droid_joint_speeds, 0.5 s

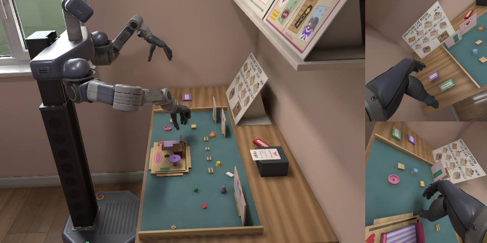R joints 41 97 -113 106 71 -27 20, 469 -58 900, 11 0 -99, 54 84 6, 36, tips 15 21 125, 24 72 125, 7 72 125, -10 40 66, -22 39 59. L joints 91 76 -48 119 83 -99 19, 367 368 1091, 0 0 -100, -100 0 0, 96, tips 15 12 123, 21 -106 124, 4 -106 125, -13 -107 122, -28 -104 102. Torso joints 560. Base. Camera 479 -1437 1697, 0 87 -49, 100 -2 -4

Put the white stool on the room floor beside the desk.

[-0.67, -0.13, 0.09, -0.54, 0.66, -0.07, -1.02, 0.63, 0.000, 0.000, 0.000, 0.000, 0.000, 0.000, 0.000, 0.000, 0.000, 0.000, 0.000, 0.000, 0.000, 0.000, 0.000, 0.00, 0.00, 0.00, 0.00, 0.00, 0.00, 0.00, 0.00, 0.000, 0.000, 0.000, 0.000, 0.000, 0.000, 0.000, 0.000, 0.000, 0.000, 0.000, 0.000, 0.000, 0.000, 0.000, 0.001, 0.000, 0.000, 0.000]
